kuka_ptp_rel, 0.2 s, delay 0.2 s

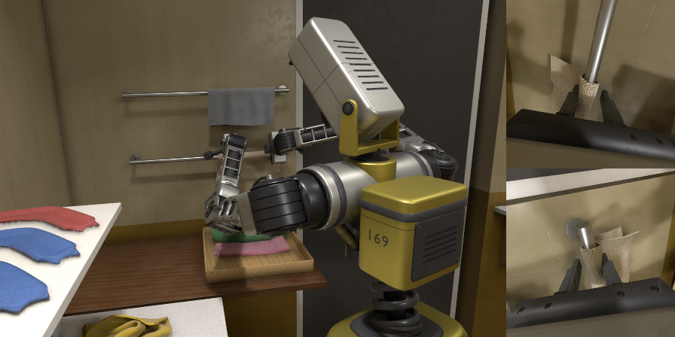R joints 109 25 -110 88 36 -74 6, 666 -156 320, 90 -29 -34, -32 11 -94, 36. L joints 66 -2 -33 66 11 -56 -70, 723 3 321, 90 -27 -34, 32 -11 94, 38. Torso joints 432. Base. Camera -470 559 571, 85 -47 -23, -49 -87 -3

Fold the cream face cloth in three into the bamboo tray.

R: PTP_REL {A1 0.33, A2 0.27, A3 0.20, A4 1.19, A5 0.14, A6 -0.87, A7 0.23}
R: GRIP(34.8)
L: PTP_REL {A1 -0.49, A2 0.47, A3 0.04, A4 1.78, A5 0.02, A6 -1.11, A7 0.15}
L: GRIP(36.7)
